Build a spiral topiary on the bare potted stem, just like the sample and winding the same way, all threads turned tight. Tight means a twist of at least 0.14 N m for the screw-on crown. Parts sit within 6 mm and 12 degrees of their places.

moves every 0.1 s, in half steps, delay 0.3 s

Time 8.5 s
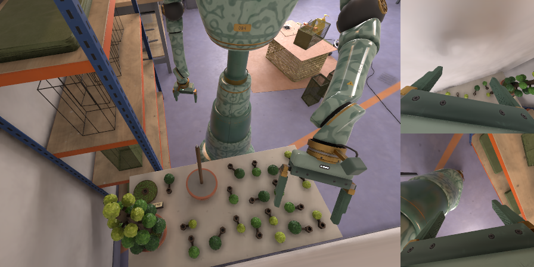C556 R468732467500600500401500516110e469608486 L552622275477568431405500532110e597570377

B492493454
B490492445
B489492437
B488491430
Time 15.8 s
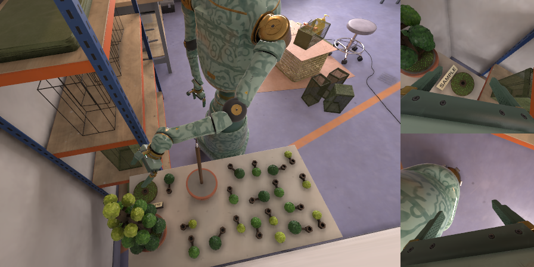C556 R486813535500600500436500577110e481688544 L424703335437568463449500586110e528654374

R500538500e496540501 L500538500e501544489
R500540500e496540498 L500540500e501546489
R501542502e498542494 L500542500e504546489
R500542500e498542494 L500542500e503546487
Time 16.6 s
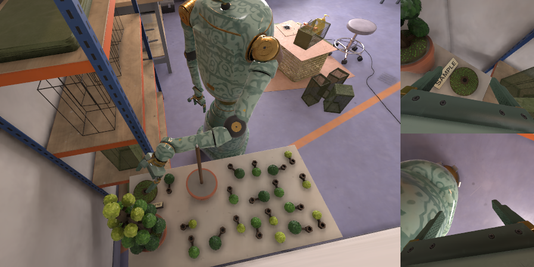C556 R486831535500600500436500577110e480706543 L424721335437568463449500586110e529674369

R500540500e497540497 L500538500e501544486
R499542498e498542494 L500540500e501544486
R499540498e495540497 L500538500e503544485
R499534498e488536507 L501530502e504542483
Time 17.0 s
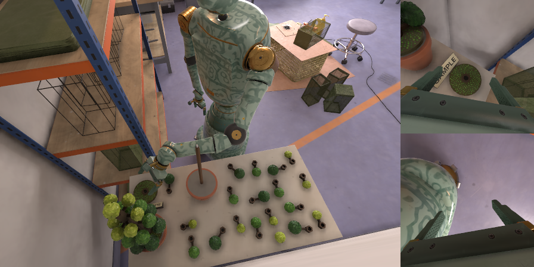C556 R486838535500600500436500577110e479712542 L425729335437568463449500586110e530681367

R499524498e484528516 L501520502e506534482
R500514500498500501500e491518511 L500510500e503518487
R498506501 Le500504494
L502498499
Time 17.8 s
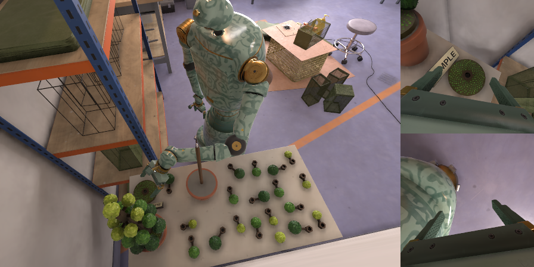C556 R485849535500600500436500577110e476723544 L425738335437568463449500586110e531693362

L501500502500500500460
L500500500500500500460
L500500500500500500465
hold
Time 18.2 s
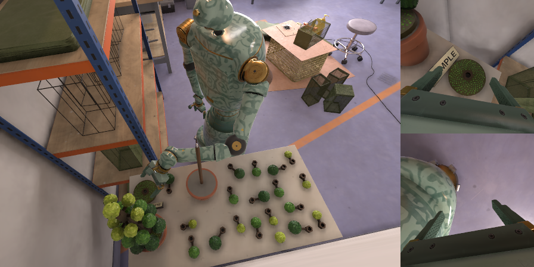C556 R485849535500600500436500577110e476723543 L425738335437568463449500586096e531693362

hold
L497508500
L481526495
L466544494
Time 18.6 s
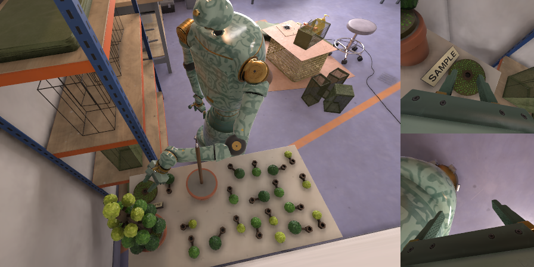C556 R485849535500600500436500577110e476723543 L425738335437568463449500586046e531693362

L466552494
L475550495498502501500
L487538497
L494526500
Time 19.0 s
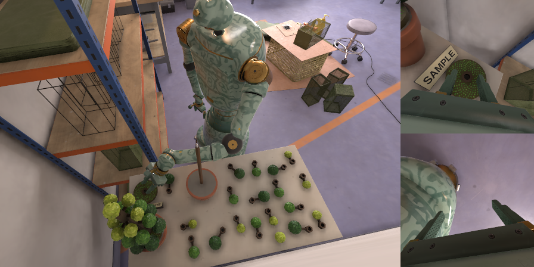C556 R485849535500600500436500577110e476723543 L420745334437569463449500586046e524694366

L500514500
hold
hold
hold
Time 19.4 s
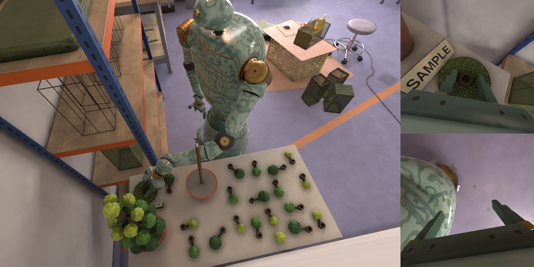C556 R485849535500600500436500577110e476723543 L417752333436568463450500586046e520694370

L500506500502500499460
L500506500502500499460
L501506502500500497460
hold
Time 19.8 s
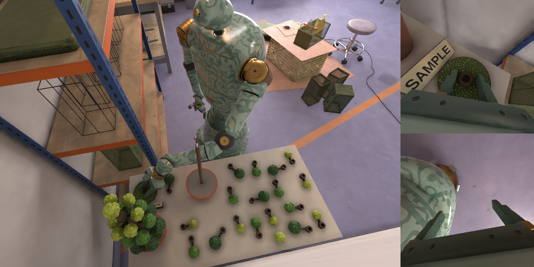C556 R485849535500600500436500577110e476723543 L417752333436567463450500586046e520694370

hold
hold
L501506502502500499490
L503506500502500499490
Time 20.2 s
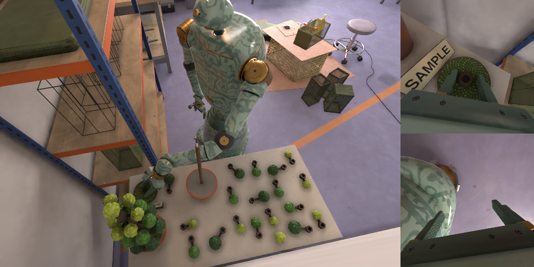C556 R485849535500600500436500577110e476723543 L417752333436568463450500586029e520694370

L502496499502500499490
L500470500
L500434500
L503408500
L504396502
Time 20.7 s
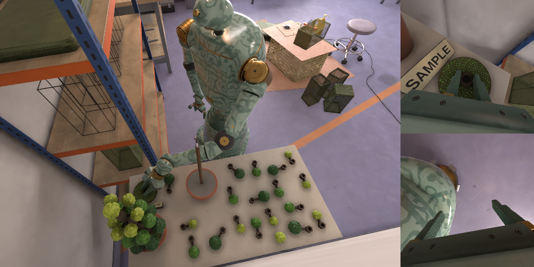C556 R485849535500600500436500577110e476723543 L417749333437568463450500586028e520694368

L509392505
L521394509
L532396513
L537398516
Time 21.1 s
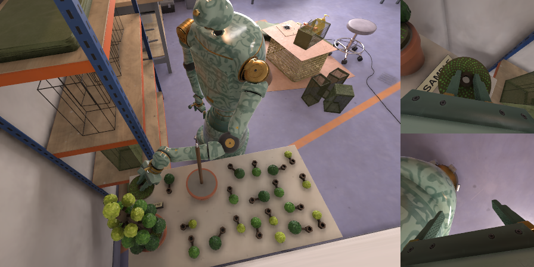C556 R485849535500600500436500577110e476723543 L418728334437568463449500586028e525688361

L544402521502500499500
L549406524
L554410527502500499500
L559412529
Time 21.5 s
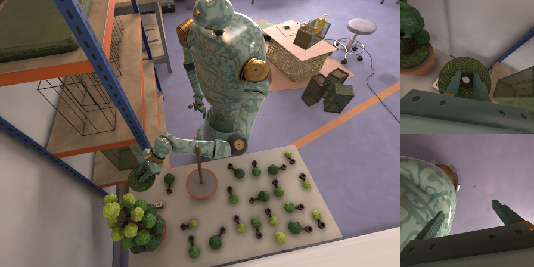C556 R485849535500600500436500577110e476723543 L426707337437568463449500586028e532681355

L563416531502500499500
L564418532
L565420534
L567420533
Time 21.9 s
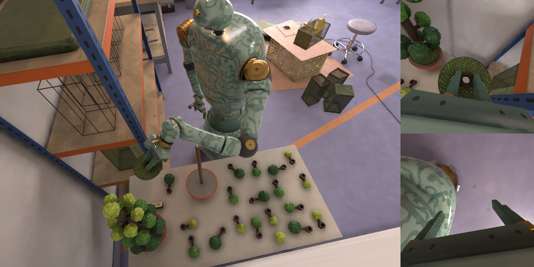C556 R485849535500600500436500577110e476723543 L439688343437569464449499586028e541674349

L568422534
L571424534
L572424533
L572424533
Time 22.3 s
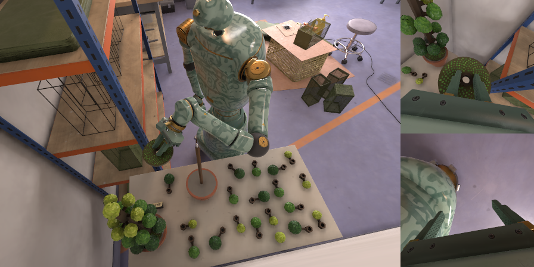C556 R485849535500600500436500577110e476723543 L453671350437569464449499586028e549664345

L573426530
L576426525
L579426520
L580428511499500498500
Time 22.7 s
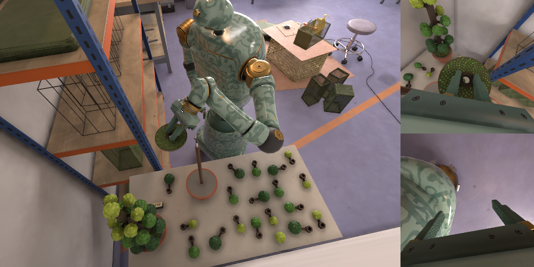C556 R485849535500600500436500577110e476723543 L469656357437569464449499586028e558652343

L583432496
L583440480500500500500
L577452458
L560468444
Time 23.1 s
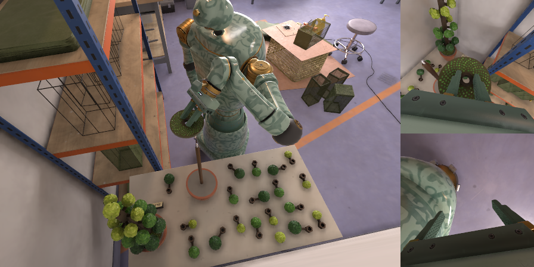C556 R485849535500600500436500577110e476723543 L486640358438569463449500586028e571642345

L523488444
L494502455
L489504478
hold
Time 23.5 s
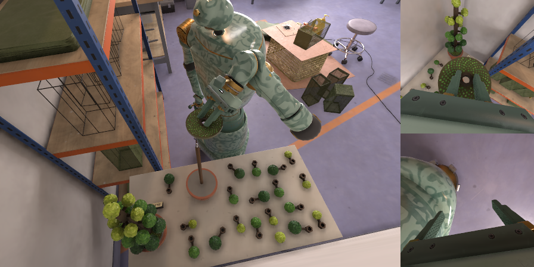C556 R485849535500600500436500577110e476723543 L498633348437569464449499586028e583643348

hold
hold
hold
hold
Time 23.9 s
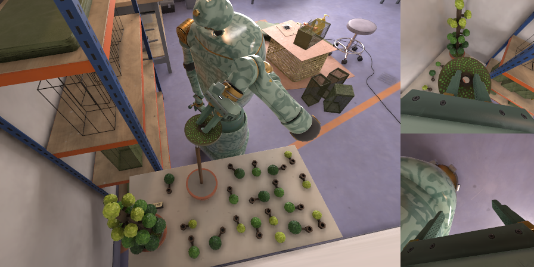C556 R485849535500600500436500577110e476723543 L496634345437569463449500586028e582644348

hold
L498498501
hold
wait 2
B498501500
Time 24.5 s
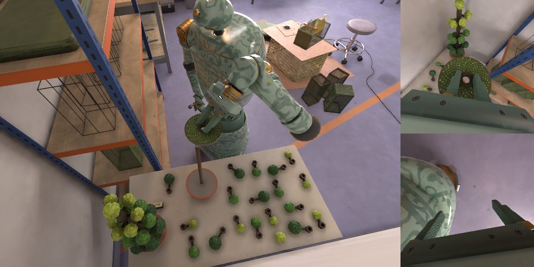C556 R485849535500600500436500577110e476723543 L496634345437569463449500586028e582644348

B490505500
B479510499
B470514499
B468515499
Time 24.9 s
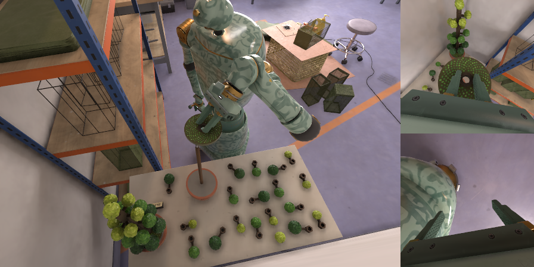C556 R486849535500600500436500577110e476723543 L496634345438569463449500586028e582644348

B475512499
B487506499
hold
L494500500
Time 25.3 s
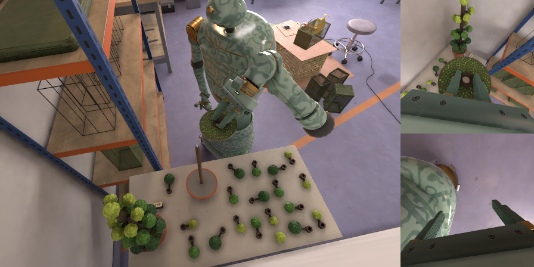C556 R500849539500600500436500577110e488723547 L510634349437569463449500586028e594644351

hold
hold
hold
hold
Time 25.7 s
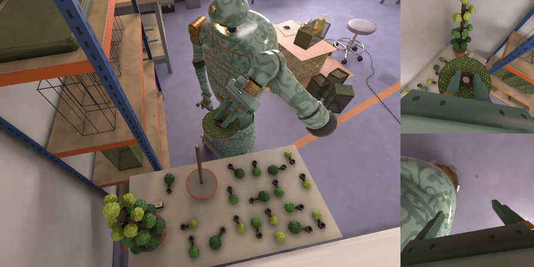C556 R501849539500600500436500577110e492723548 L511634349437569464450500586028e597644351

hold
hold
L477502482
L455506465
L447508461
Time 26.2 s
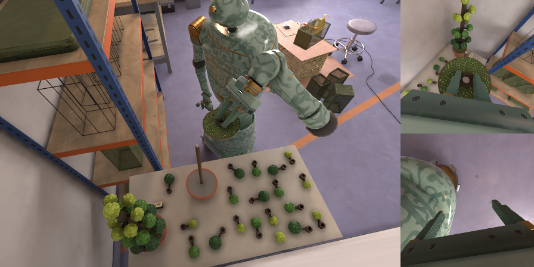C556 R501849539500600500436500577110e492723548 L511634349437569464450500586028e597644351

L452506465
L457504468
L460506468
L460508468
